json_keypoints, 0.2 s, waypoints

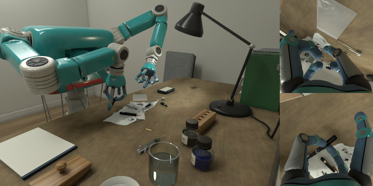R 351 -9 41, -18 2 -98, 83 54 -14, 5, tips 0 -9 111, 75 0 122, 0 10 112, -79 0 121. L 359 191 65, 20 -64 -74, -22 71 -67, 6, tips 0 0 123, 20 0 91, 0 -19 91, -19 0 91. Camera 930 -500 315, -63 72 -31, 75 66 -1
{"right": {"points": [373.0, -11.4, 158.9, 340.8, -15.5, 42.7, 361.7, -2.0, 39.1], "thumb": [0.0, -8.9, 111.3], "index": [74.8, 0.0, 121.9], "middle": [0.0, 9.7, 111.7], "ring": [-78.9, 0.0, 120.6]}, "left": {"points": [334.0, 267.7, 154.3, 355.7, 200.6, 56.4, 361.4, 182.2, 73.6], "thumb": [0.0, -0.1, 123.0], "index": [19.5, 0.0, 90.8], "middle": [0.0, -19.3, 91.0], "ring": [-19.5, 0.0, 90.9]}}

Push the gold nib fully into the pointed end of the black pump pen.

{"right": {"points": [378.0, -11.7, 157.6, 342.4, -14.7, 42.6, 360.2, -6.7, 38.6], "thumb": [0.0, -2.8, 106.2], "index": [75.5, 0.0, 121.8], "middle": [0.0, -0.6, 104.3], "ring": [-76.3, 0.0, 121.5]}, "left": {"points": [334.0, 267.7, 154.3, 355.7, 200.6, 56.3, 361.4, 182.1, 73.7], "thumb": [0.0, 0.6, 123.5], "index": [19.9, 0.0, 90.8], "middle": [0.0, -19.8, 91.4], "ring": [-19.9, 0.0, 90.8]}}
